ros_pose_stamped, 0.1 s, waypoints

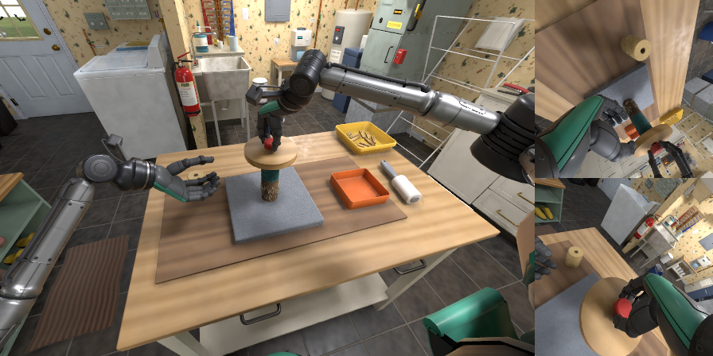R 545 -193 252, -1 -1 -100, 98 20 -2, 31, tips 15 25 124, 21 71 125, 4 71 125, -12 64 122, -27 66 109. L 520 -25 222, 20 -98 3, -12 0 99, 42, tips 15 -18 124, 21 -75 125, 4 -76 126, -12 -76 122, -27 -78 109. Base. Head -19 40. Camera 96 -28 553, 70 -25 -67, -32 -95 1
right_pose: {position: {x: 0.5451, y: -0.1928, z: 0.2520}, orientation: {x: -0.632, y: -0.775, z: 0.009, w: 0.002}}
right_gripper: {position: 0.0308}
right_thumb: {thumb_x: 0.0154, thumb_y: 0.0250, thumb_z: 0.1241}
right_index: {index_x: 0.0215, index_y: 0.0705, index_z: 0.1255}
right_middle: {middle_x: 0.0037, middle_y: 0.0710, middle_z: 0.1254}
right_ring: {ring_x: -0.0124, ring_y: 0.0644, ring_z: 0.1217}
right_little: {little_x: -0.0274, little_y: 0.0661, little_z: 0.1094}
left_pose: {position: {x: 0.5203, y: -0.0245, z: 0.2222}, orientation: {x: 0.697, y: 0.028, z: 0.112, w: 0.707}}
left_gripper: {position: 0.0419}
left_thumb: {thumb_x: 0.0152, thumb_y: -0.0183, thumb_z: 0.1245}
left_index: {index_x: 0.0210, index_y: -0.0749, index_z: 0.1251}
left_middle: {middle_x: 0.0041, middle_y: -0.0755, middle_z: 0.1258}
left_ring: {ring_x: -0.0124, ring_y: -0.0761, ring_z: 0.1217}
left_little: {little_x: -0.0275, little_y: -0.0777, little_z: 0.1089}
base: {forward: 0.0000, left: 0.0000, turn_left: 0.000}
head: {pan: -0.329, tilt: 0.698}

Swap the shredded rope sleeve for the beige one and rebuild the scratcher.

right_pose: {position: {x: 0.5433, y: -0.1936, z: 0.2505}, orientation: {x: -0.532, y: -0.847, z: 0.007, w: 0.005}}
right_gripper: {position: 0.0161}
right_thumb: {thumb_x: 0.0158, thumb_y: 0.0380, thumb_z: 0.1209}
right_index: {index_x: 0.0210, index_y: 0.0604, index_z: 0.1231}
right_middle: {middle_x: 0.0045, middle_y: 0.0640, middle_z: 0.1234}
right_ring: {ring_x: -0.0124, ring_y: 0.0651, ring_z: 0.1217}
right_little: {little_x: -0.0274, little_y: 0.0659, little_z: 0.1093}
left_pose: {position: {x: 0.5194, y: -0.0238, z: 0.2217}, orientation: {x: 0.700, y: 0.028, z: 0.115, w: 0.704}}
left_gripper: {position: 0.0418}
left_thumb: {thumb_x: 0.0153, thumb_y: -0.0180, thumb_z: 0.1245}
left_index: {index_x: 0.0210, index_y: -0.0742, index_z: 0.1254}
left_middle: {middle_x: 0.0041, middle_y: -0.0750, middle_z: 0.1249}
left_ring: {ring_x: -0.0124, ring_y: -0.0759, ring_z: 0.1216}
left_little: {little_x: -0.0274, little_y: -0.0783, little_z: 0.1089}
base: {forward: 0.0002, left: -0.0001, turn_left: 0.000}
head: {pan: -0.328, tilt: 0.698}
